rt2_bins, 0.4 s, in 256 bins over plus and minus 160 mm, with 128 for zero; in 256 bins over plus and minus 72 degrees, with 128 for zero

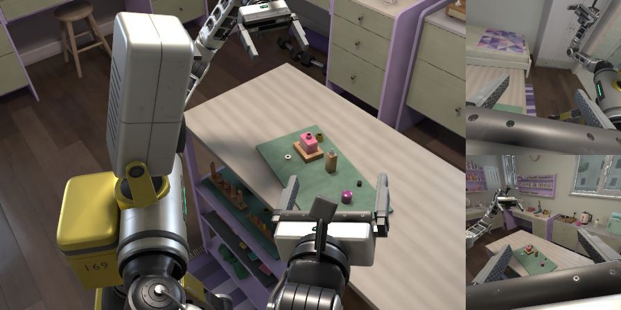R 342 -201 536, 42 90 -9, 89 -38 25, 110. L 359 269 471, 19 -92 -34, -97 -22 6, 110. Base. Camera 183 -608 1008, 4 72 -69, 99 -13 -8

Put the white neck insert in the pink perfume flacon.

0 128 128 128 128 128 128 0 154 129 62 153 158 163 0 128 128 128
